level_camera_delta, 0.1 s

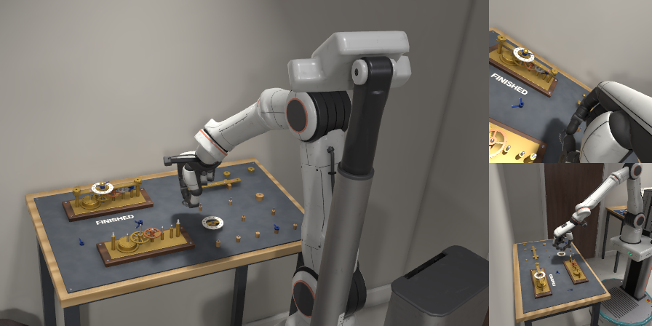R -73 973 1501, -1 100 1, -32 -1 95, 0, tips 24 52 155, 26 78 157, 9 63 89, -14 60 80, -31 60 72. Base. Camera 1067, 4 49 87, 100 -8 0

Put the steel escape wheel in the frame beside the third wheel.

R469501464499503500500t501508497i501494497m500500501r500500500l501500500 B500500500
